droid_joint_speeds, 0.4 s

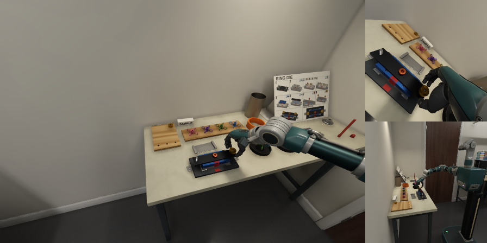R joints 60 86 -67 116 71 -49 23, 488 -319 74, 1 2 -100, 97 23 1, 39, tips 15 19 125, 24 73 125, 6 73 125, -10 40 62, -22 39 56. Torso joints 617. Base. Head -11 38. Camera 136 -22 552, 77 -15 -62, -19 -98 0

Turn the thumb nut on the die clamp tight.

[-0.02, -0.15, 0.11, -0.53, 1.42, -0.23, -2.40, 0.61, 0.000, 0.000, 0.000, 0.000, 0.000, 0.000, 0.000, 0.000, 0.000, 0.000, 0.000, 0.006, 0.000, 0.000, 0.005, 0.000, 0.000, 0.000, 0.000, 0.00, 0.00]
